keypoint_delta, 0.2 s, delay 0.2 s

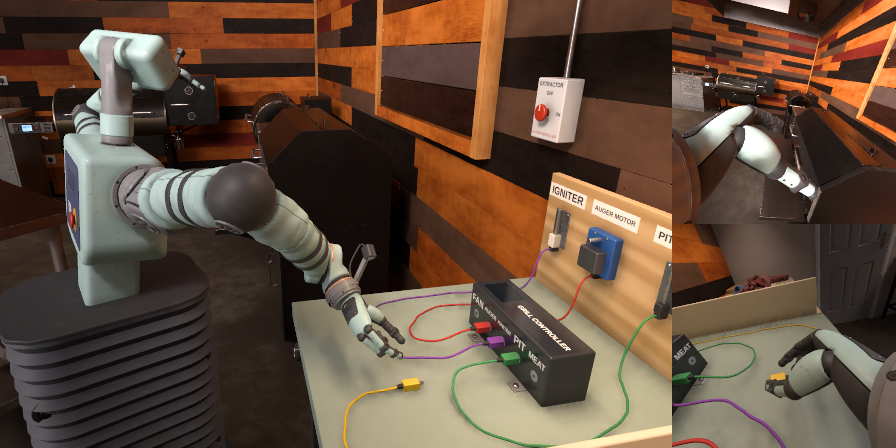R 102 463 648, 81 58 -13, -21 6 -98, 14, tips 13 21 105, 13 59 105, 6 37 62. L -447 94 1548, 68 51 53, 52 18 -83, 81, tips 13 10 103, 18 -89 104, 3 -89 105. Base. Camera 527, 0 35 94, 100 1 0

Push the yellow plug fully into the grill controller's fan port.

R472520479500501498499501498t500500500i500500500m500500499 L500500500 B500500500
